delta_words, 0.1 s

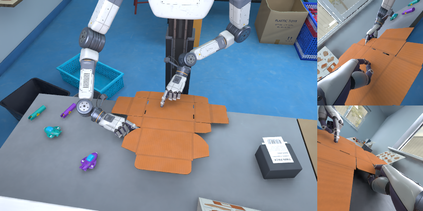R -151 857 612, 46 87 -20, 80 -50 -33, 0, tips 32 78 95, 29 110 122, 5 40 64, -10 38 59, -22 38 54. L 46 844 808, -11 97 -21, 48 24 84, 0, tips 33 -78 95, 29 -110 121, 5 -40 64, -10 -38 58, -22 -38 54. Base. Camera 1608, -1 74 68, 100 1 0

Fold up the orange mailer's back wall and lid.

R up 2 near 1t500500500i499501499m500500500r500500500l500500500 L left 1 down 12 near 3 tipaway 0t500500500i500499500m500500500r500500500l500500500
